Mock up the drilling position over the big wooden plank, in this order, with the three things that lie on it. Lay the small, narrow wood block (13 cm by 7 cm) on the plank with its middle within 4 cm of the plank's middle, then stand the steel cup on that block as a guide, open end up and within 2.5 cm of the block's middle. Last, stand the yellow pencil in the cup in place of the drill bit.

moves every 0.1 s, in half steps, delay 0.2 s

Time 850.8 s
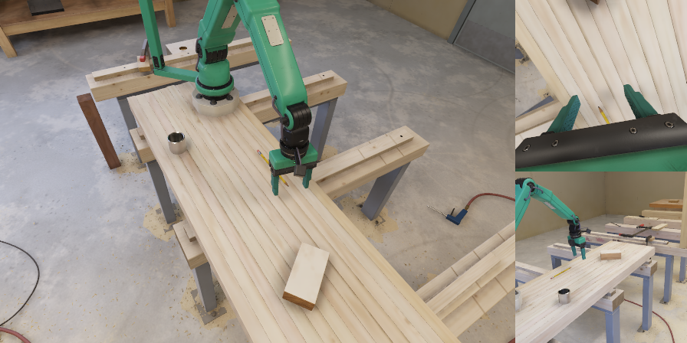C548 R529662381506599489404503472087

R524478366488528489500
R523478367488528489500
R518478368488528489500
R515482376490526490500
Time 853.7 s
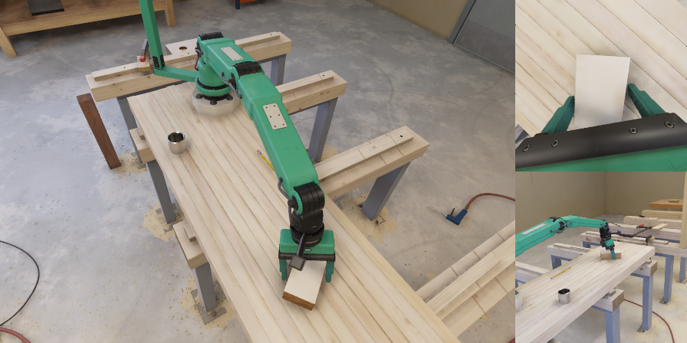C548 R535673327511595472401514508083

R503498500500500500490
R501486502500500500490
R501468504500500500490
R491444518
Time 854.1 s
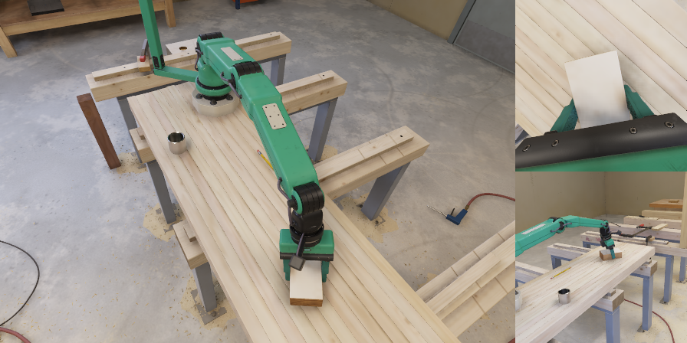C548 R535673327511595472401514508070

R480430535
R466440554500502500500
R460462567
R453482578500504500500
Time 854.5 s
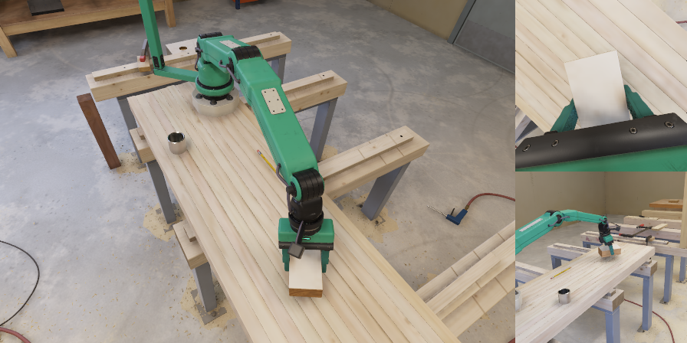C548 R533664330511595472401514508070

R449492589
R442498600500504500500
R439500608
R437502615501504502500
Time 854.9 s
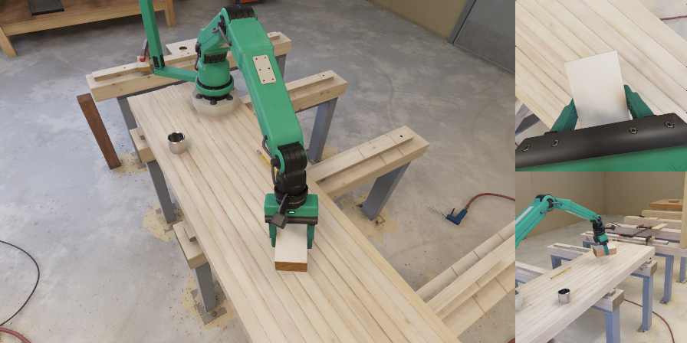C548 R525661344511595471402514510070

R438502616503504500500
R439502618503504500500
R439500618501504502500
R440502619501504502500
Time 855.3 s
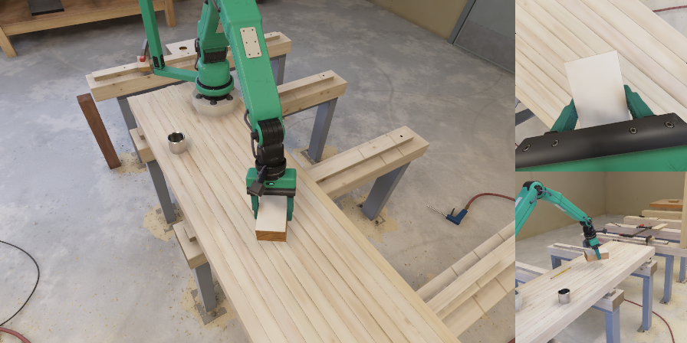C548 R515661362510595471402514512070

R444506614
R449512605501504502500
R464522576
R479530543
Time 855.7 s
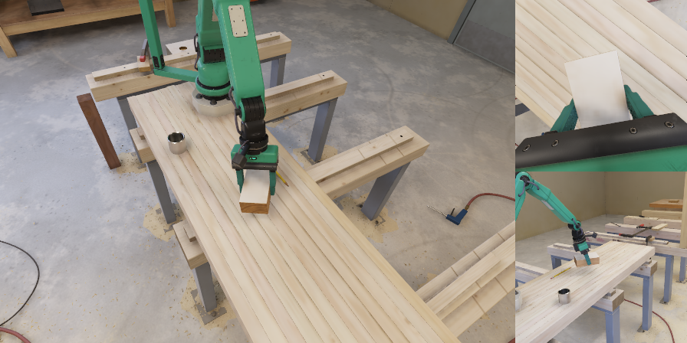C548 R505662382510595471402514514070

R491526518
R497516505500500500500
hold
hold
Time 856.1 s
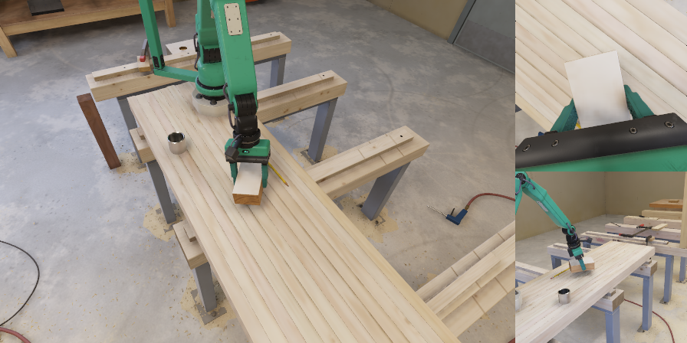C548 R502666390509595472402514515070

hold
R501508502
R501518502
R501526502
R500528500
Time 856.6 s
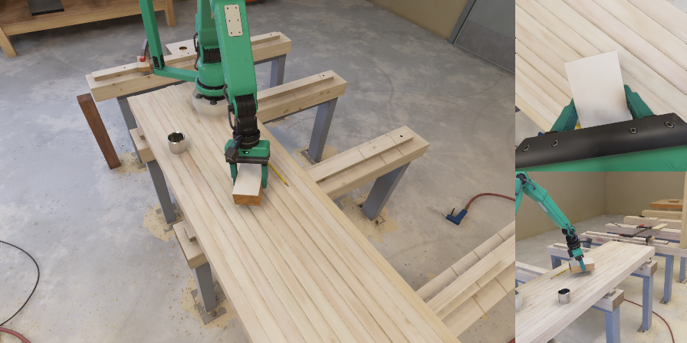C548 R502667390509595471402514515070

R500522500
R500518500500500500516
hold
hold
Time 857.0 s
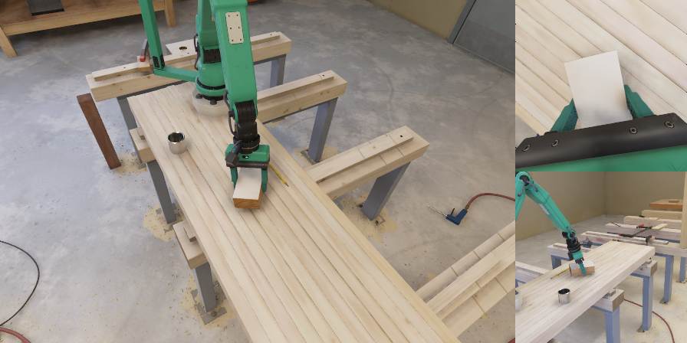C548 R502671390509595471402514515070

hold
R498498501
R498482501
R496460501
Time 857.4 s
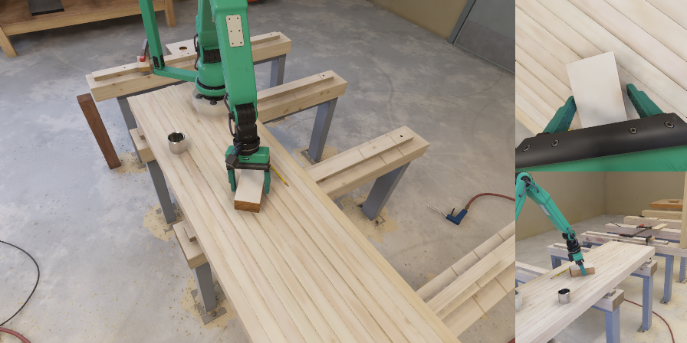C548 R502672390509595471402514515086

R483428504501502502500
R464406509503504503500
R431406520504506505500
R403422533505508506490
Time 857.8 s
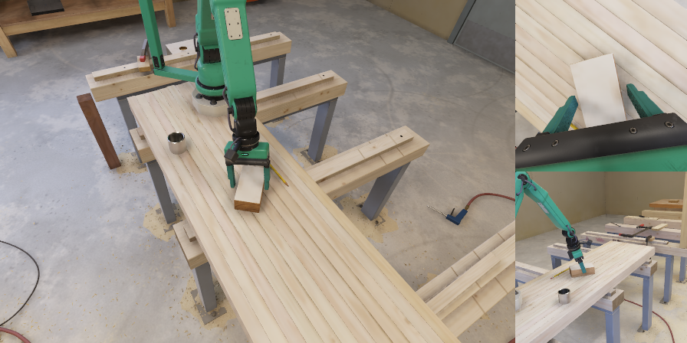C548 R501667390509595471402514515086

R382452548509508508500
R371476557509510508500
R369494567512510508500
R369504577512512505500
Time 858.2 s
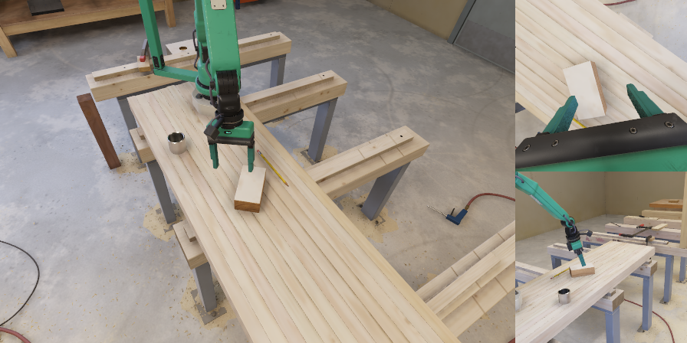C548 R487653395505596474403511520085

R375508588512512505500
R380510597514512504500
R388508606514512504500
R397508614514512501500
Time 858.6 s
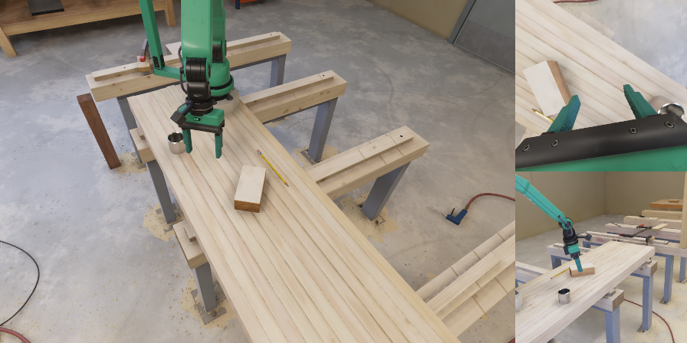C548 R466652407500598480404505526076

R409512619514512501500
R424518615513512500500
R445532584510508500500
R468540550
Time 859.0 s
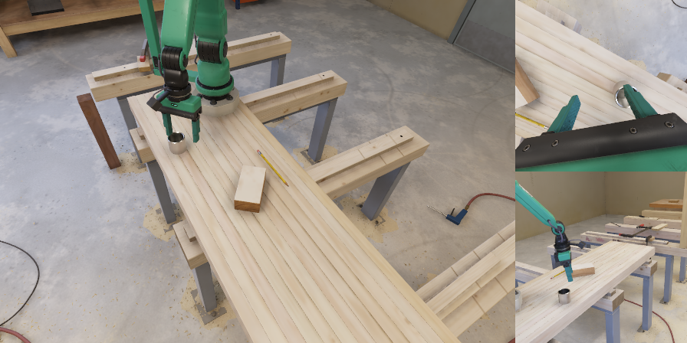C548 R450654425497599487406501533076

R484534521
hold
hold
hold
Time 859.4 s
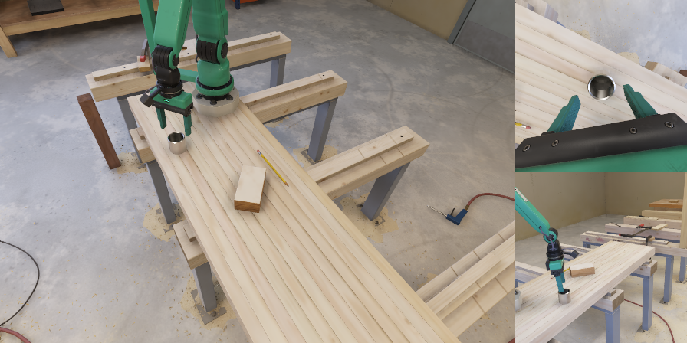C548 R443659436497600492407500536076

hold
R499514498
R499530496
R499552493
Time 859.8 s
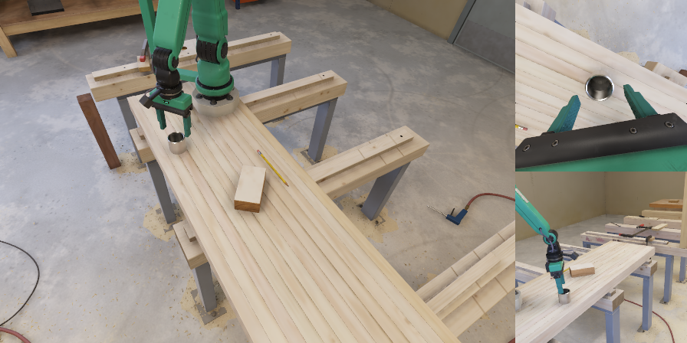C548 R443660436497600492407500536076

R498566491
R498564491
R499550493
R500530497
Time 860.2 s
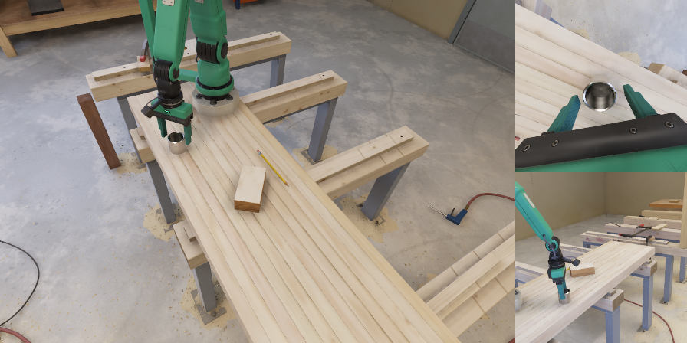C548 R442669435497600492407500536076

hold
hold
R500502500500500500460
R500500500500500500460
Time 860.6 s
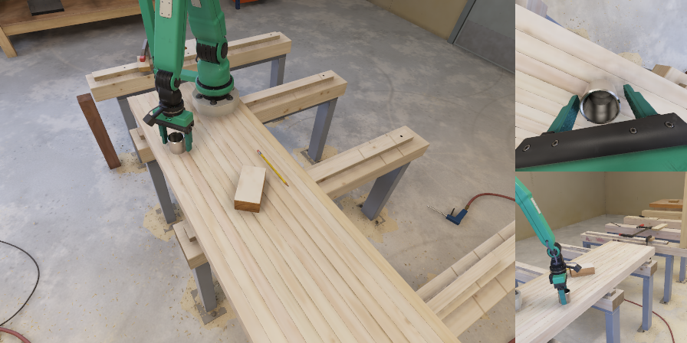C548 R442674434497600492407500536076

R500500500500500500460
R500500500500500500460
R500498500500500500490
R500484500500500500490
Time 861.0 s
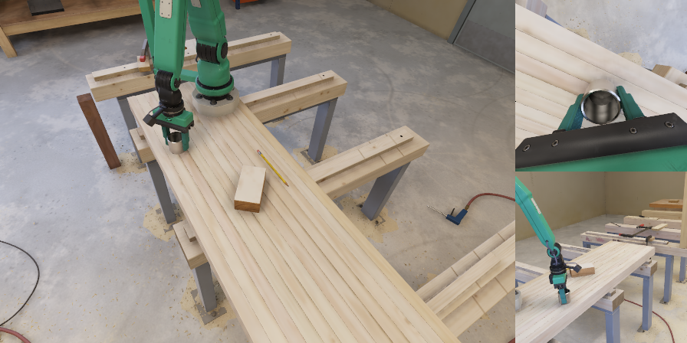C548 R442674434497600492407500536054

R502464496500498500490
R509438480500494500500
R521420459500486500500
R540428433500478500500
R561450413500470500500
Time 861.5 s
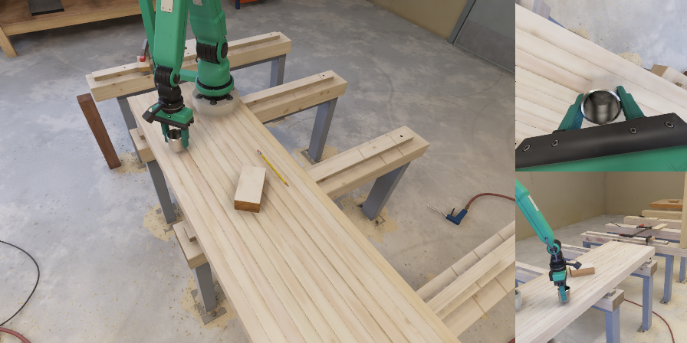C548 R443669433497600492406500535054

R577474402500464500500
R589488400500462500500
R600494404500464500500
R607496409500464500500
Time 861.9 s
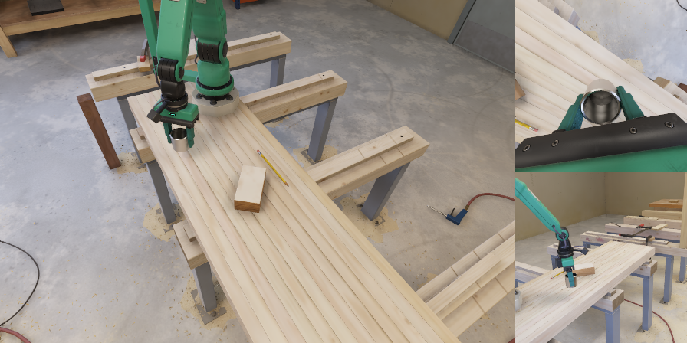C548 R451659421498600492402500521054

R613496417500466500500
R617496424497466500500
R623496435497466500500
R625496441499466498500
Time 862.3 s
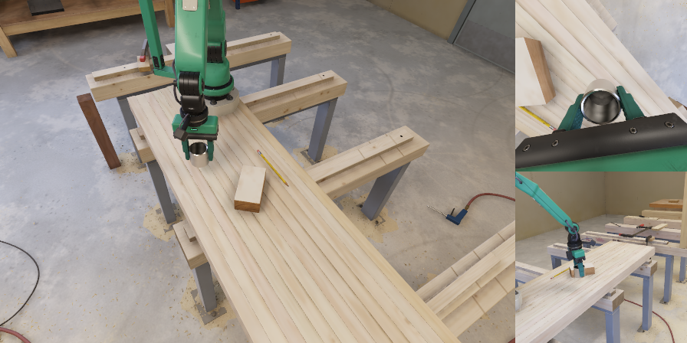C548 R467658405500600492400500500054

R627496450500468500500
R621498457500470500500
R601498471500476500500
R574500480500484500500
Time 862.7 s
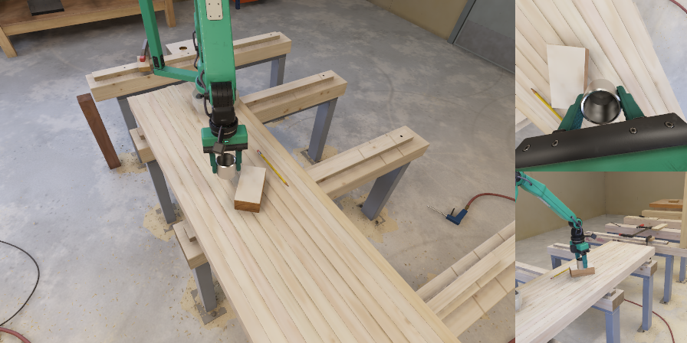C548 R488658395502600492402500480054

R544500490500490500500
hold
hold
hold
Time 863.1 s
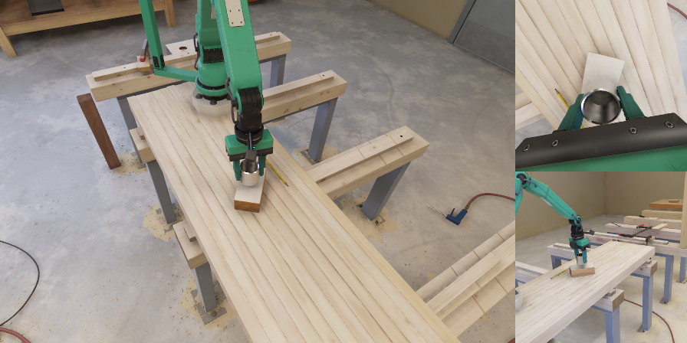C548 R501658391502600492405500470054

hold
R500506500
R500514500
R500520500
R500522500
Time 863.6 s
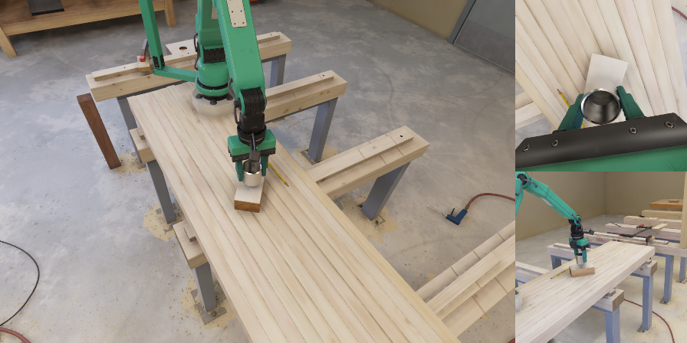C548 R502658390503600492405500469054

R500518500
R500516500500500500522
hold
hold
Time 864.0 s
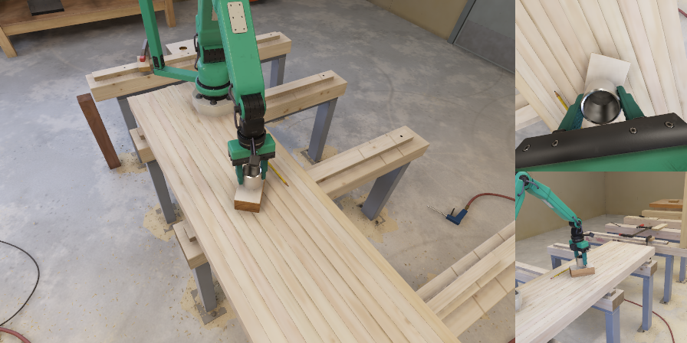C548 R502662390503600492405500469054

hold
R500498500
R500486500
R501468502
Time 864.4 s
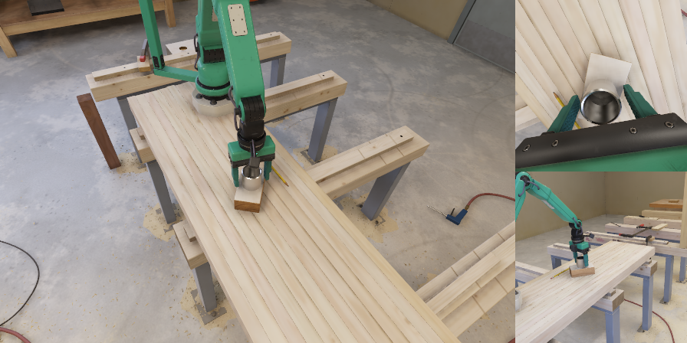C548 R502663390503600492405500469076

R501438504497500500500
R505410509496500498500
R511392520492496496500
R520390533486492496460
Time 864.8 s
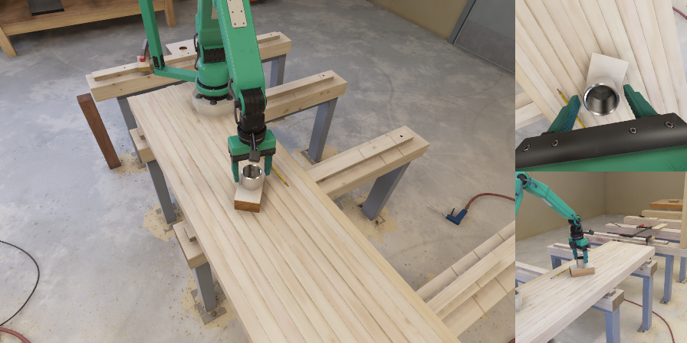C548 R502656391503600491405500469076

R529420551478488492460
R539460566470484489462
R544506575466482487500
R544540578464480485500
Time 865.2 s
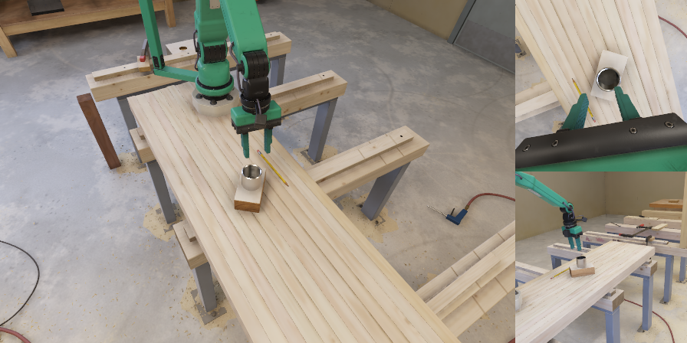C548 R506640397507598482407500464037

R542566579465480482500
R538582577468482483500
R530592571472484485500
R523592556477486485500
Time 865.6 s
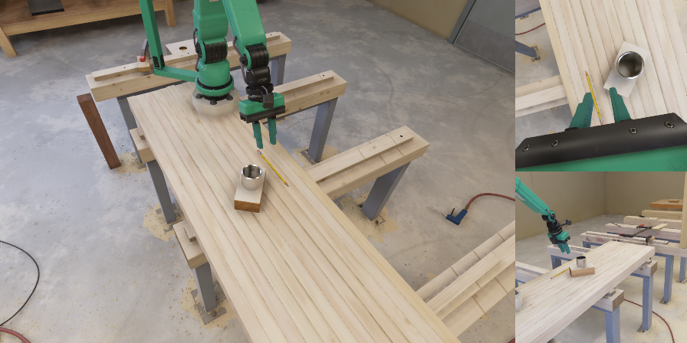C548 R513647409518591464411500454030

R515578537
R509560521492496494500
R505536509
hold
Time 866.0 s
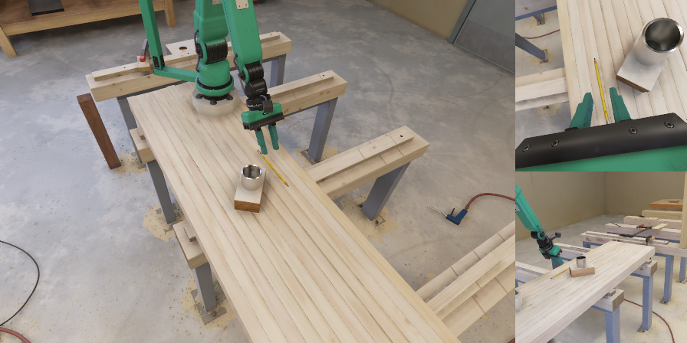C548 R516661418528585455415500448030

hold
hold
hold
R503510495497500500500
R507520489495500497500
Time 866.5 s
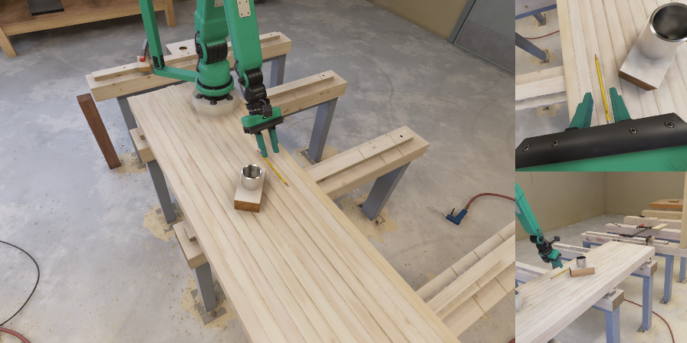C548 R517665419529584454415500448030

R512536480489500493500
R515546477485500491500
R513546479485500491500
R510538484489500493500
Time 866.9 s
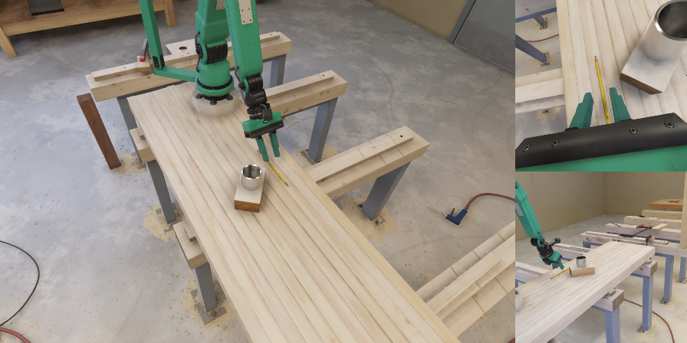C548 R518668417531582451415500447030

R507526489492500496500
R505516493495500497470
hold
hold
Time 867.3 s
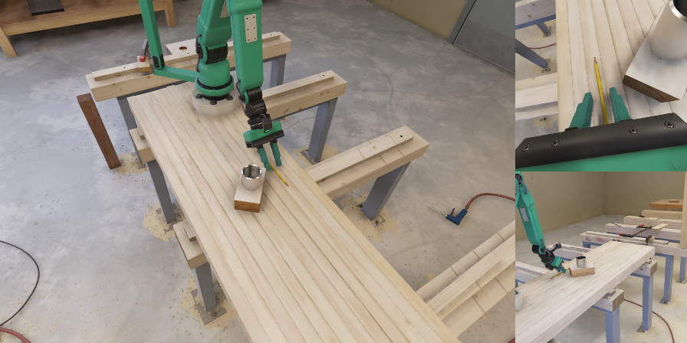C548 R520675414534577446415500447030

hold
hold
hold
hold
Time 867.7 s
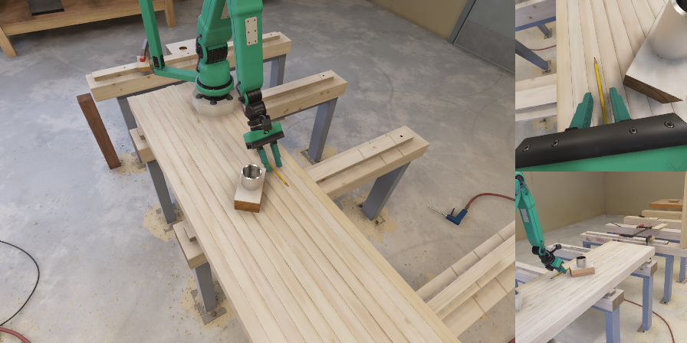C548 R520675414534576445415500447027

hold
R499498498
R499484498
R497462497498498504500
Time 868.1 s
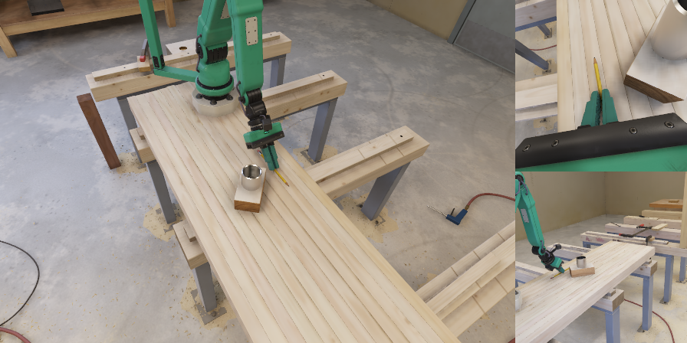C548 R520675414534576445415500447006

R492430491493488511500
R486404483484476521500
R476402474475458536500
R466414466467446548500
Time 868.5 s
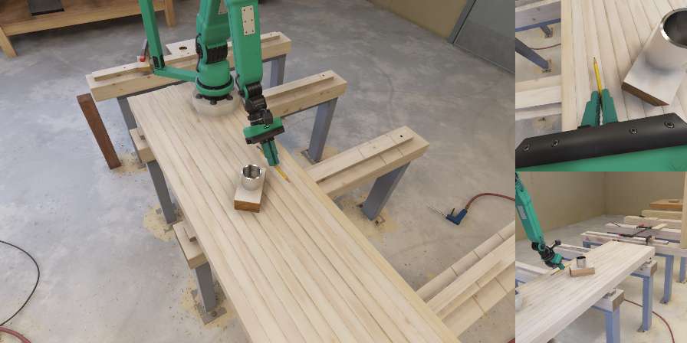C548 R519668413534576445417496444006

R460434461462438557500
R457446458462434560500
R454452457463434565500
R453452456463434565500
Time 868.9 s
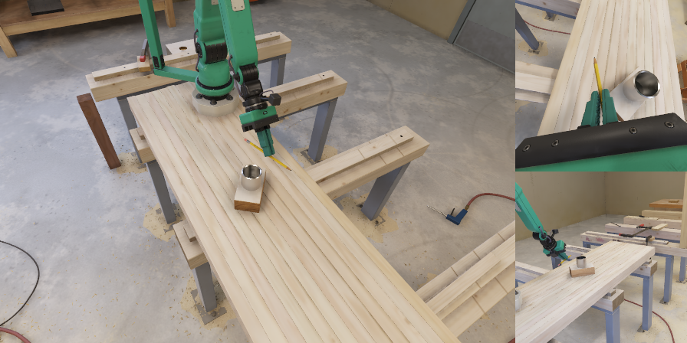C548 R514654408531575441443464426006

R450454458464436566500
R450454461465436568500
R448454462466436569500
R447456464468438571500
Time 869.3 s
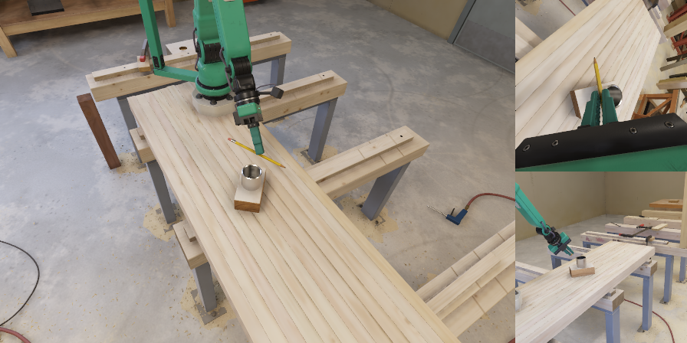C548 R507646401526572436492436424006

R447456464471440571500
R449458467474444569500
R457466473479454556500
R468474480483466542500
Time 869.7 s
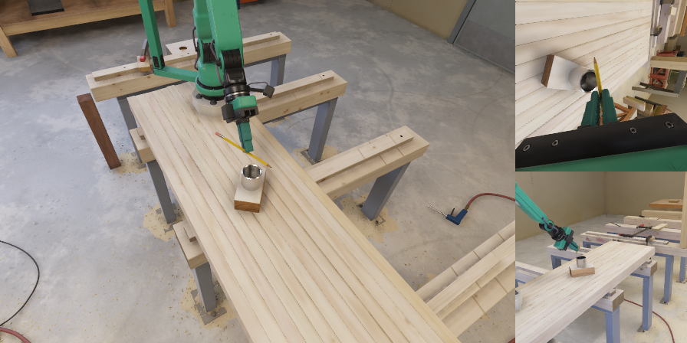C548 R499638395521570431545431443006

R480486488490480526500
hold
R496498498
hold
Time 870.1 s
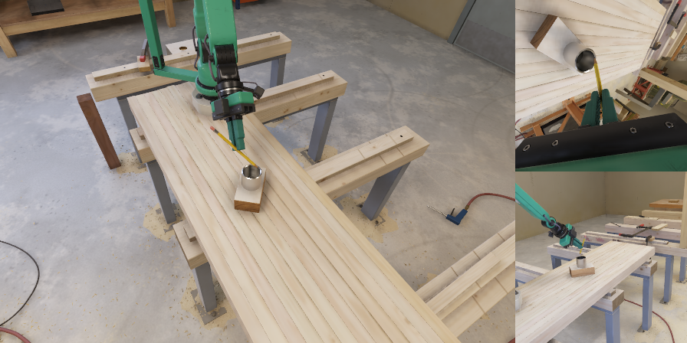C548 R494634392518568429569440460006

hold
R500514500
R501532502
R503556500
R506568501
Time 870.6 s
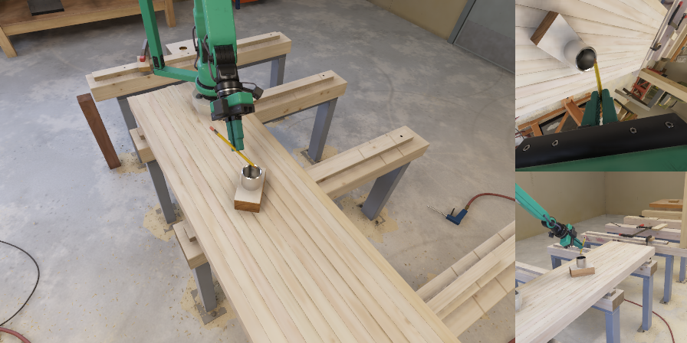C548 R493635391517568429570441460006

R508566501500498500500
R513554503500496500500
R511536501
R508520501500498500540
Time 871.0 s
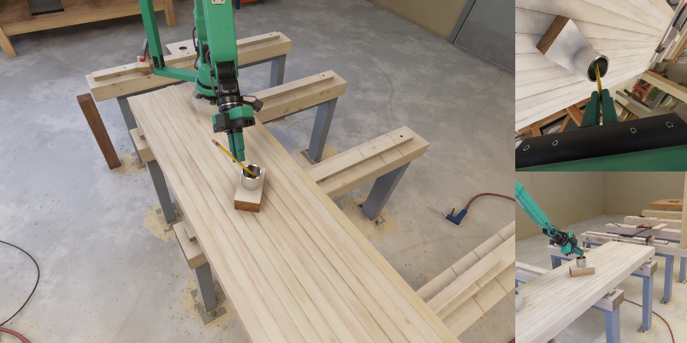C548 R494646391518568429570441461006

R506510501500498500540
R503504500500500500540
R503502500500500500540
R500500500500500500522
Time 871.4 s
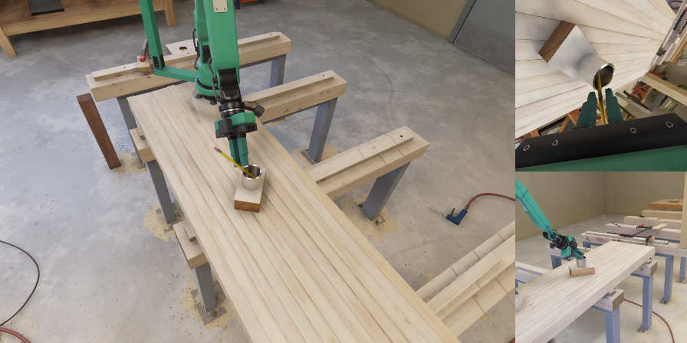C548 R496649392519568429571441462027

hold
R498498501500500500540
R497488513500500500540
R493474526500500500529
